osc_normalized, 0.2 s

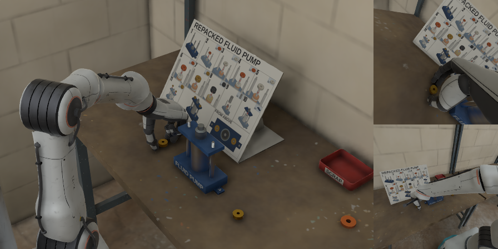R 481 312 21, 0 0 -100, 97 24 0, 44, tips 21 34 177, 34 99 178, 9 99 178, -14 57 94, -30 56 83. Base. Camera -153 -884 1104, 41 68 -60, 86 -52 0

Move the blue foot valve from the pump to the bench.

[0.000, 0.002, 0.044, 0.000, 0.000, 0.000, 0.36, 0.000, 0.000, 0.000, 0.000, 0.000, 0.000, 0.000, 0.000, 0.000, 0.000, 0.000, 0.000, 0.000, 0.000, 0.000, 0.000, 0.000, 0.000]
